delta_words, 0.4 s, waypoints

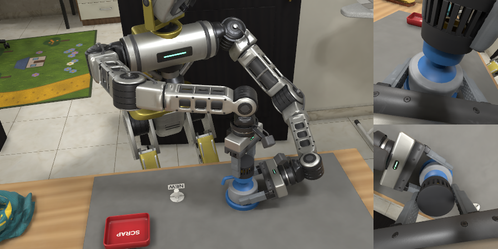R 109 731 825, 0 100 0, -64 0 -77, 59. L 102 818 825, -95 29 -7, -8 0 100, 84. Base. Camera 866, -4 58 82, 100 6 0

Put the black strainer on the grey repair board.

R left 23 up 35 away 12 cw 5 close 10 L down 2 tipaway 0 close 10 B500500500
